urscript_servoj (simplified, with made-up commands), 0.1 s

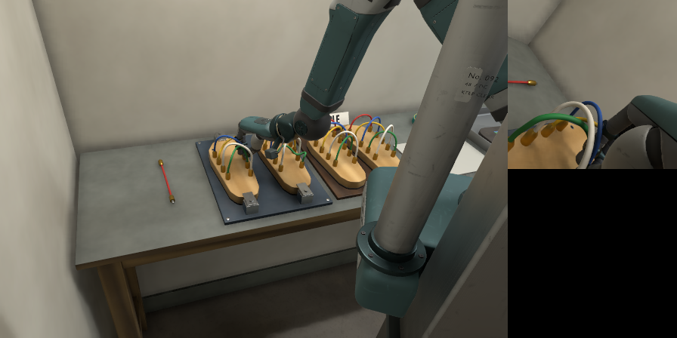R joints -60 43 125 -43 1, 316 479 61, 15 28 -95, 48 82 31, 0, tips 15 40 124, 21 53 124, 5 49 121. Torso joints 683. Base. Camera -437 279 612, 77 18 -61, 27 -96 6
servoj([-1.0523, 0.7437, 2.1781, -0.7441, 0.0106])
rq_move(255)
set_thumb([0.015, 0.040, 0.124])
set_index([0.021, 0.053, 0.124])
set_middle([0.005, 0.049, 0.121])
set_torso([0.683])
set_base([0.000, 0.000, 0.0000])

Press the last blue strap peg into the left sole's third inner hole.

servoj([-1.0410, 0.7318, 2.1372, -0.6191, -0.0065])
set_thumb([0.016, 0.043, 0.123])
set_index([0.021, 0.050, 0.123])
set_middle([0.005, 0.052, 0.123])
